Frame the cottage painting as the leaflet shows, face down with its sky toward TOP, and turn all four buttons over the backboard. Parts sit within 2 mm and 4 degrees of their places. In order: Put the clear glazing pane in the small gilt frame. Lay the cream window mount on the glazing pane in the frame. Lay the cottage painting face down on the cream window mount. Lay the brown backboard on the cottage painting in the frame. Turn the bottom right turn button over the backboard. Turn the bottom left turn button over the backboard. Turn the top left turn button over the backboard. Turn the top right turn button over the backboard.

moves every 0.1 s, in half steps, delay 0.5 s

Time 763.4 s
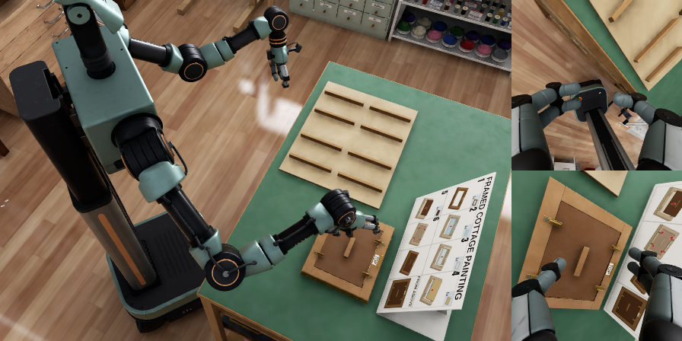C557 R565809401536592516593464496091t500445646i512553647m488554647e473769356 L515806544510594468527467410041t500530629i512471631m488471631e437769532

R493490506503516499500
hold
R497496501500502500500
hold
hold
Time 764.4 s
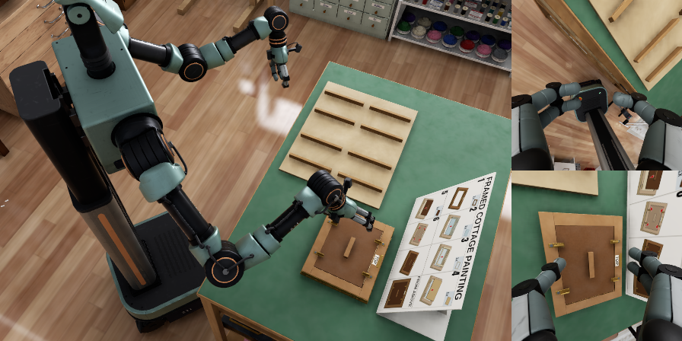C557 R562804405543590506583463459091t500445646i512554647m488554647e472773360 L515806544510594468527467410041t500530629i512471631m488471631e437769532

hold
hold
hold
hold
hold
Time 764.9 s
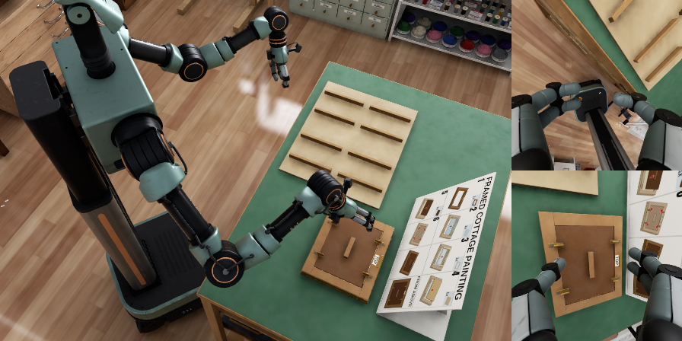C557 R562804405543590506584463459091t500445646i512554647m488554647e472773360 L515806544510594468527467410041t500530629i512471631m488471631e437769532

hold
hold
hold
hold
hold
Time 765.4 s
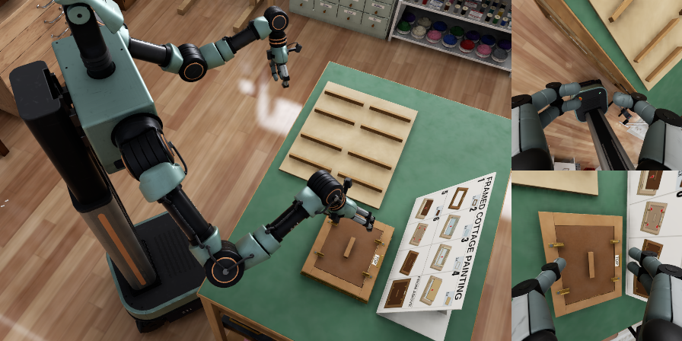C557 R562804405543590506584463459091t500445646i512553647m488554647e472773360 L515806544510594468527467410041t500530629i512471631m488471631e437769532

done
